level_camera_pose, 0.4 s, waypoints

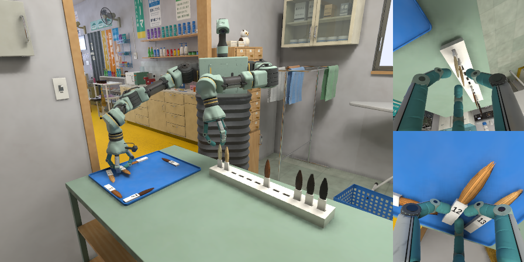R -362 478 994, -1 100 1, -76 0 -65, 24, tips 0 -24 132, 15 11 131, -15 10 130. L 84 337 942, 19 96 -21, 65 3 76, 33, tips 0 25 147, 21 -12 147, -21 -12 146. Base. Camera 487, -1 29 96, 100 3 0
R410620498499600501424500435024t500500500i500500500m500500500 L521584486519596479565503576033t500500500i500500500m500500500 B500500500

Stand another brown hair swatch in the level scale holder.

R425605495509599493434501424008t500506497i496496497m502496499 L524574488492599487518514597033
